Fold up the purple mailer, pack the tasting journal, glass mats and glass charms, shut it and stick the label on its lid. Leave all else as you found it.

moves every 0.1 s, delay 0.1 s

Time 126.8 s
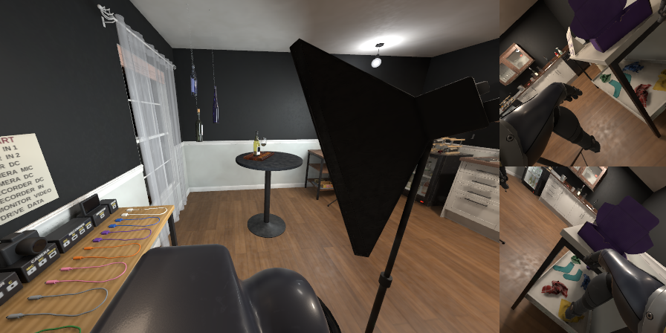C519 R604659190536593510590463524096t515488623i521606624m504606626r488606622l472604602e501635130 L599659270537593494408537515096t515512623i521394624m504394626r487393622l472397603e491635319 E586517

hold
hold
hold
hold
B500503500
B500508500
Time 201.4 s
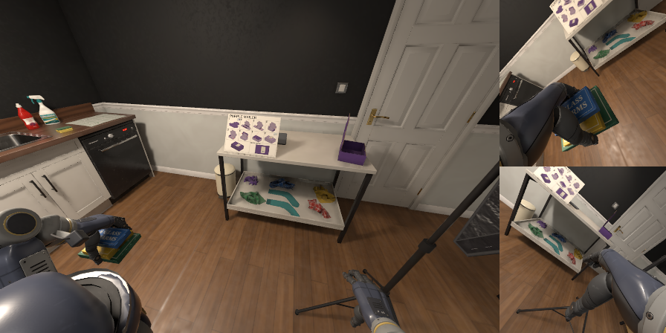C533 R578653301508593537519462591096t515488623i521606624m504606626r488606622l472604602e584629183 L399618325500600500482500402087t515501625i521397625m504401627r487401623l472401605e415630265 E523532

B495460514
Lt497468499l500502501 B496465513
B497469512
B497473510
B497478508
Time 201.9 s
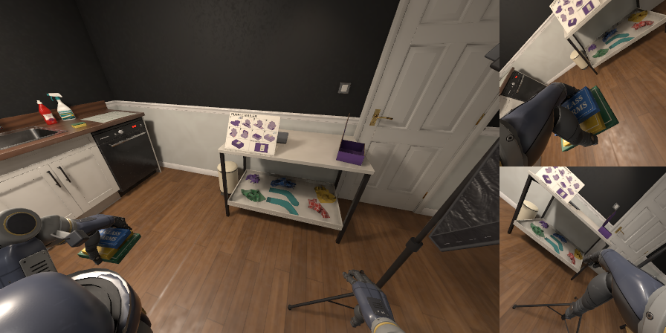C533 R578653301508593537519463591096t515488623i521606624m504606626r488606622l472604602e585629182 L399618325500600500482500402087t515501625i521397625m504401627r487401623l472401605e415630265 E523532

B498483506
B499488504
B499493502
hold
hold
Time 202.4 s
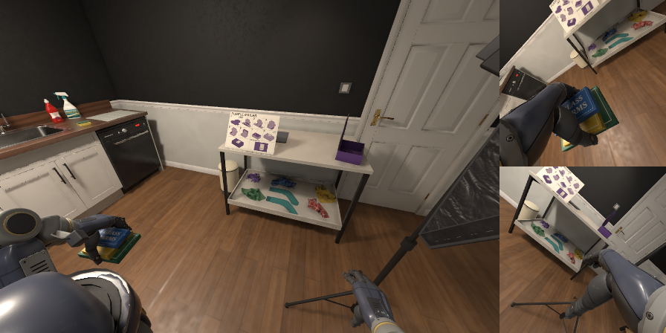C533 R578653301508593537519463591096t515488623i521606624m504606626r488606622l472604602e584629182 L399618325500600500482500402087t515501625i521397625m504401627r487401623l472401605e414630265 E523532

hold
hold
hold
hold
E490504
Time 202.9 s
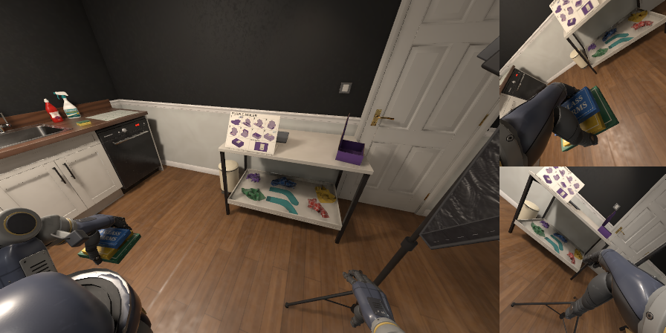C533 R578653301508593537519463591096t515488623i521606624m504606626r488606622l472604602e585629182 L399618325500600500482500402087t515501625i521397625m504401627r487401623l472401605e415630265 E523532

E466514
E439526
E425532
E433529
Lt499468499r500507501
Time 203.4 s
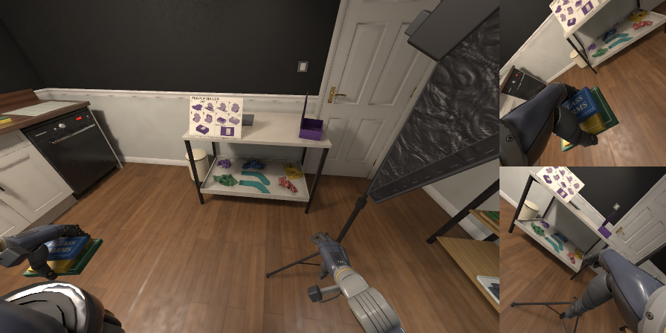C540 R554650320498593537493463592096t515488623i521606624m504606626r488606622l472604602e593626208 L375615294500600500510500401087t515501625i521397625m504401627r487401623l472401605e407627240 E507538

hold
hold
hold
hold
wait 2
B500499500
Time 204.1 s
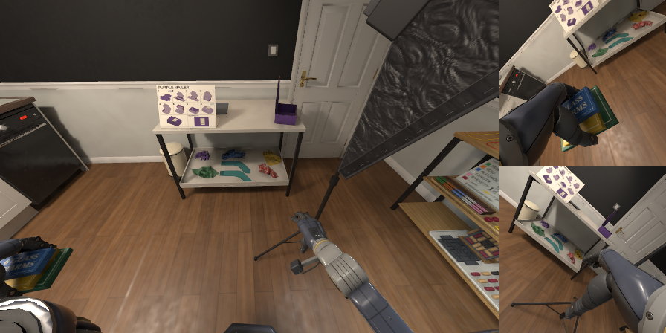C542 R547649324495593537487463592096t515488623i521606624m504606626r488606622l472604602e594625215 L371615285500600500517500401087t515501624i521397625m504401627r487401623l472401605e406626234 E503540

B500495500
B500489501
B501482501
B502476502
B502469502
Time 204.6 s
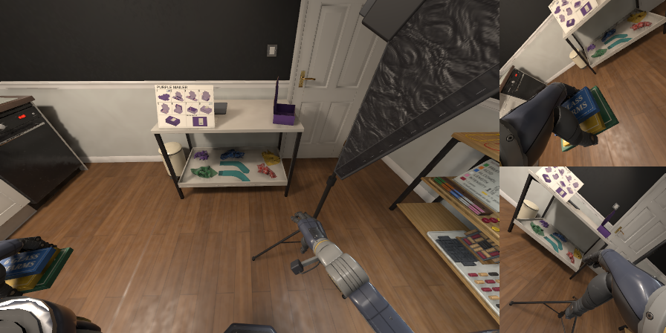C542 R548649324495593537487463592096t515488623i521606624m504606626r488606622l472604602e593625215 L371615285500600500517500401087t515501624i521397625m504401627r487401623l472401605e405626234 E503540

B502463502
B502458503
B502453503
B502448503
B503443504
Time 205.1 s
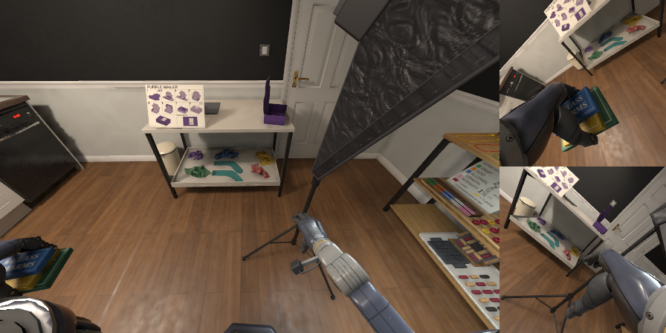C542 R548649324495593537487463592096t515488623i521606624m504606626r488606622l472604602e595625215 L371615285500600500517500401087t515501624i521397625m504401627r487401623l472401605e407626234 E503540

B503440505
B503436504
B504433504
B504431504
B504430505
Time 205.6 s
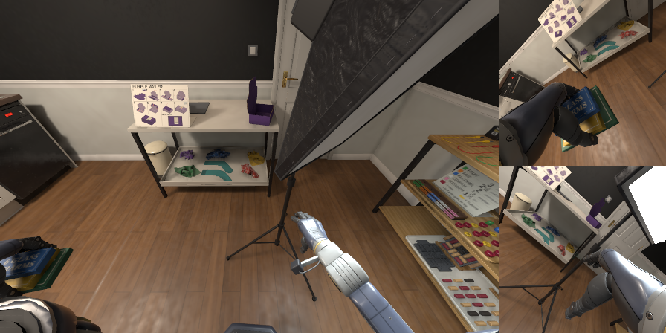C542 R548649324495593537487463592096t515488623i521606624m504606626r488606622l472604602e594625215 L371615285500600500517500401087t515501624i521397625m504401627r487401623l472401605e406626234 E503540

B504428505
B504427505
B503428505
B503429505
Lt499468500l498502501 B503430504
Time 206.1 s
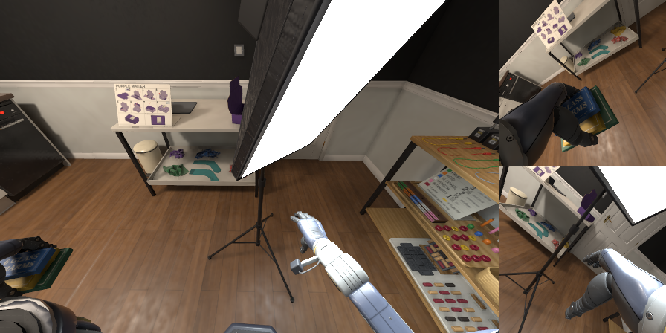C542 R547649324495593537487463592096t515488623i521606624m504606626r488606622l472604602e594625215 L370614285500600500517500401087t515501624i521397625m504401627r487401623l472401605e406626234 E503540

B504432504
B504434504
B503437504
B503441504
Lm500509500r501506501l499500500 B503446504
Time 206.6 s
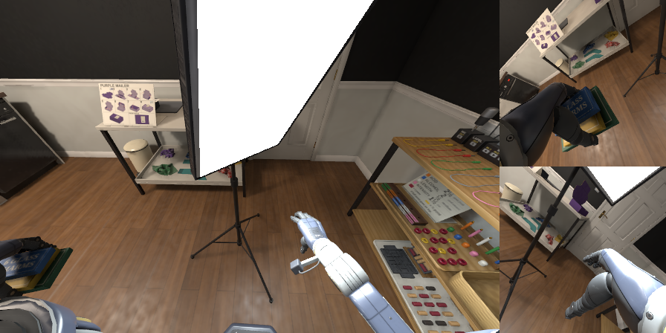C542 R547649324495593537487463592096t515488623i521606624m504606626r488606622l472604602e594625215 L370614285500600500517500401087t515502625i521398625m504402627r487402623l471401606e406626234 E503540

B503450504
B502455503
B502460502
Lr501505501l500501501 B502466502
B501472502
